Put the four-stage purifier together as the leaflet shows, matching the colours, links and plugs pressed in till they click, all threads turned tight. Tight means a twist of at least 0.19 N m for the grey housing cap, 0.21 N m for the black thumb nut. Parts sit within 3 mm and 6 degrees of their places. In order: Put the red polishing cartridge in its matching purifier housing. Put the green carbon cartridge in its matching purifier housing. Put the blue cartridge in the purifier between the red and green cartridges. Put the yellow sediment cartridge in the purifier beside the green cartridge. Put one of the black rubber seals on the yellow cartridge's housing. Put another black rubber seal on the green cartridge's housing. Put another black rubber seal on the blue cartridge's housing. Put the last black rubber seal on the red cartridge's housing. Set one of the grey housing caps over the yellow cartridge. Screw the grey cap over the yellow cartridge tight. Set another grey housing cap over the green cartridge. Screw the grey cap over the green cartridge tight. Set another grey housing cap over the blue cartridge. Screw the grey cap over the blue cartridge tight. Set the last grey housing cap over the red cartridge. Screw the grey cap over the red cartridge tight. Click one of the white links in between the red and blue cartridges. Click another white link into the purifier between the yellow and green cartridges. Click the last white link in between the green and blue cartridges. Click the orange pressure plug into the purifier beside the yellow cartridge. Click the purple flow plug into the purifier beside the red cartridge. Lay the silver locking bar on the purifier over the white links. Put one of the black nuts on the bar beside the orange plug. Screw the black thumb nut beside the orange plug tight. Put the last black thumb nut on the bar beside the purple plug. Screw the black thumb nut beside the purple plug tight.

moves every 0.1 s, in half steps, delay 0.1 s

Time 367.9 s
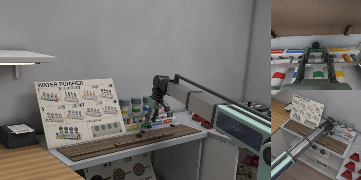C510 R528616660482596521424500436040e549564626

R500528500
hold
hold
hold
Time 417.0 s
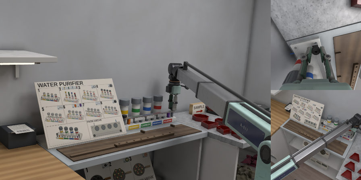C510 R562603704500600500527500404027e568550680

R500502500500646500500
R500502500500646500500
R500502500502646501500
R500502500502646501500
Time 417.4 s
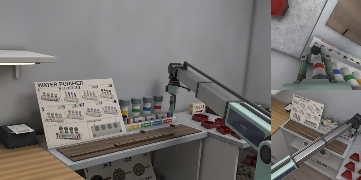C510 R562603704500600500447500415027e568550680

R500502500500648500500
R500502500500648500500
R500502500500648500500
R500502500500646500500
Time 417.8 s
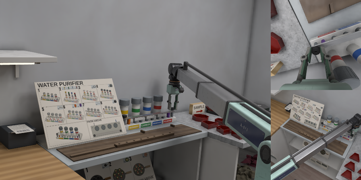C510 R562603704500600500401500483027e568550680

R500502500500646500500
R500502500500646500500
R500502500500646500500
R500502500500646500500
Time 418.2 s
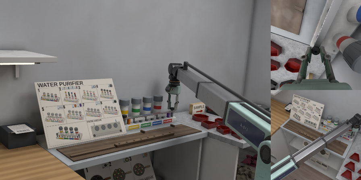C510 R562603704500600500421500562027e568550680

R500502500500646500500
R500502500500648500500
R500502500500648500500
R500502500500640500500
